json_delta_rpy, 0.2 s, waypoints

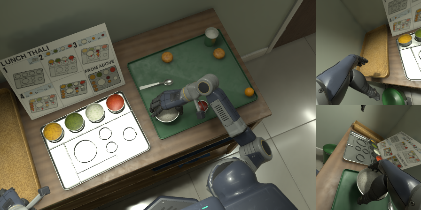R 433 -286 74, 1 18 -98, 59 80 15, 96, tips 15 -10 123, 22 101 126, 4 102 126, -14 102 121, -29 100 105. L 469 308 200, 0 0 -100, -97 -24 0, 96, tips 15 12 123, 21 -106 124, 4 -106 125, -13 -107 122, -28 -104 102. Base. Camera 121 19 1369, 26 -22 -94, -64 -77 0

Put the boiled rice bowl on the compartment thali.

{"right": {"position": {"x": 12.1, "y": 50.6, "z": 0.4}, "rotation": {"roll": 0.0, "pitch": 0.0, "yaw": -0.5}, "grip": 0.87, "thumb": {"thumb_x": -1.8, "thumb_y": 22.7, "thumb_z": 3.5}, "index": {"index_x": -4.0, "index_y": -7.0, "index_z": 2.0}, "middle": {"middle_x": 0.9, "middle_y": -9.3, "middle_z": 0.8}, "ring": {"ring_x": 3.0, "ring_y": -8.0, "ring_z": 1.0}, "little": {"little_x": 1.0, "little_y": -3.9, "little_z": 1.9}}, "left": {"position": {"x": 0.3, "y": 0.6, "z": -0.3}}, "base": {"forward": -0.2, "left": -0.1, "turn_left": 0.0}}
